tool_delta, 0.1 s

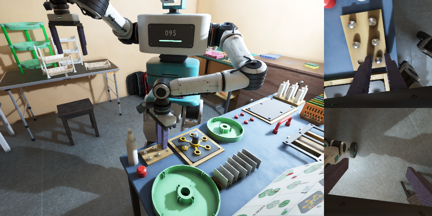R -447 176 856, 0 100 0, -98 0 21, 128. L -1 495 542, 0 100 0, -52 0 85, 28. Base. Camera 517, 0 50 86, 100 0 0

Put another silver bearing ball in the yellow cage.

R500500500 L500500500500500500479 B500500500
